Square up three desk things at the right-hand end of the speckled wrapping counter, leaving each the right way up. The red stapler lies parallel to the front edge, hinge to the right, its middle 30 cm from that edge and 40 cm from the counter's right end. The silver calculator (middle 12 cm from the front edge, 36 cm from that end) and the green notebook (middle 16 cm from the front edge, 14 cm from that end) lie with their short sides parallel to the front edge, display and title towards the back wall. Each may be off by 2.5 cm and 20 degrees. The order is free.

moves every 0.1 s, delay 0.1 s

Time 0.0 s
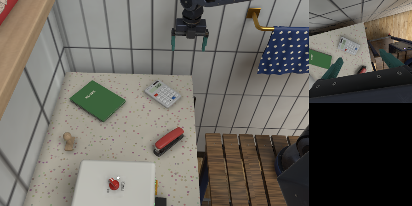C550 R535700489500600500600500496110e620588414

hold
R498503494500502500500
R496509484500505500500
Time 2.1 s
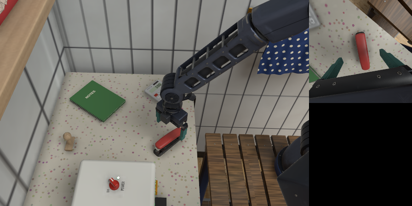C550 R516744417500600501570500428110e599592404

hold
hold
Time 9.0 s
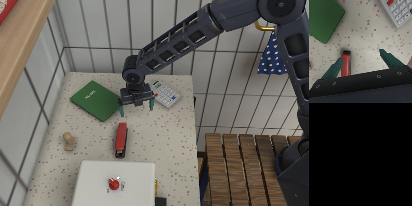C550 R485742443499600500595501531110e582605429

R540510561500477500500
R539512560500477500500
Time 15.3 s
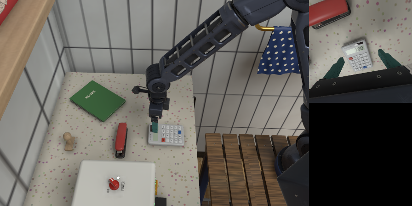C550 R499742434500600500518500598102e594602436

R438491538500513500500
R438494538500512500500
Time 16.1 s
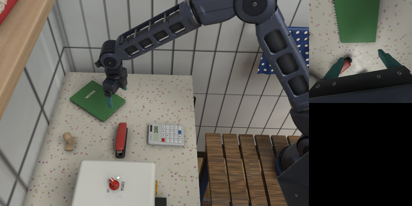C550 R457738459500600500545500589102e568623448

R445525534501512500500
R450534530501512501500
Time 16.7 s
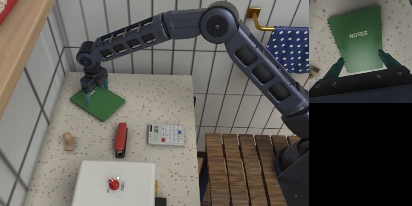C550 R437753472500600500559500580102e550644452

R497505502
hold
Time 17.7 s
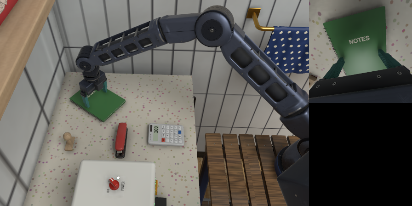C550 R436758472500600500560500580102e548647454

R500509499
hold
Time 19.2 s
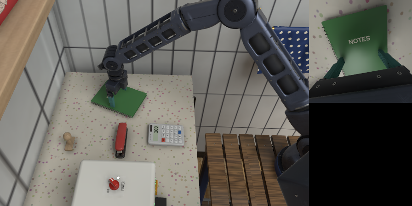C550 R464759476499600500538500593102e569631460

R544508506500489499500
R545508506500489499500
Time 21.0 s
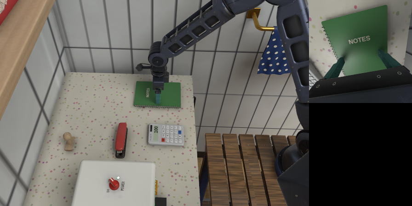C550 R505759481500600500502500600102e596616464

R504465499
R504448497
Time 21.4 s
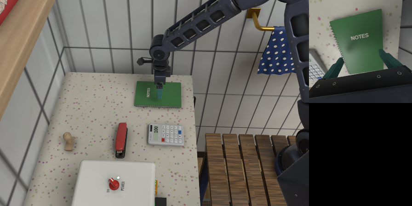C550 R507745481499600500502500600110e603609458

R515450490
R515460490
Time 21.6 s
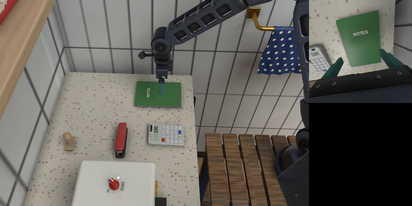C550 R509736479499600500502500600110e608605453

R511475493
R506487496
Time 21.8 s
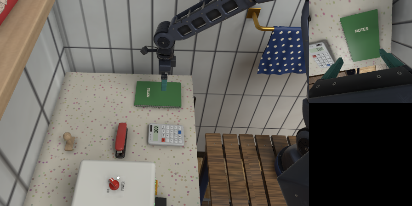C550 R512731478499600500501500600110e611602449

hold
hold
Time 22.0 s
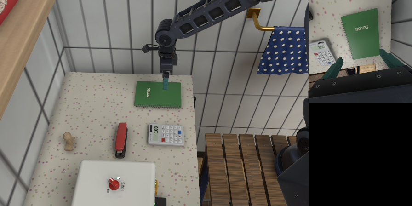C550 R512730477500600500502500600110e612601448

hold
hold
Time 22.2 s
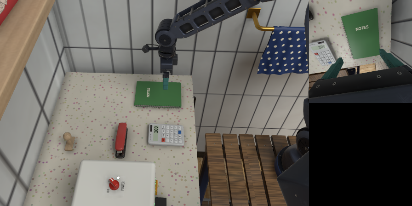C550 R512730477500600500502500600110e612601448

hold
hold
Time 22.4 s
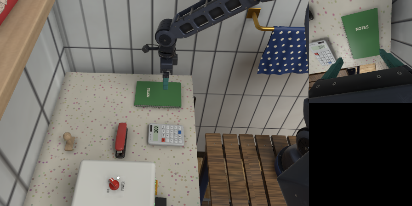C550 R512730477500600500502500600110e612601448

hold
hold
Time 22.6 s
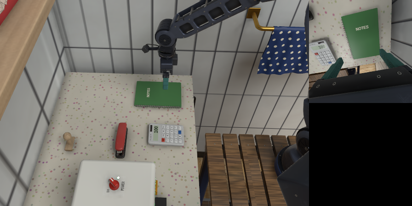C550 R512730477500600500502500600110e612601448

hold
hold
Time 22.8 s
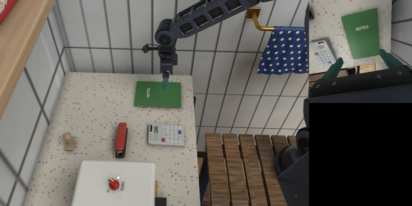C550 R512730477500600500502500600110e612601448

hold
hold
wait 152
done
